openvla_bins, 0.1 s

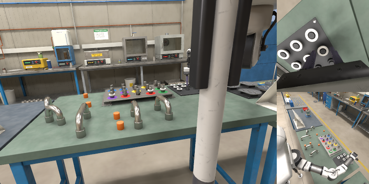R 391 -61 1107, 6 96 29, 99 -1 -17, 47. Base. Camera 313, -6 -96 -29

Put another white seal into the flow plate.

128 128 128 128 128 128 59 128 128 128
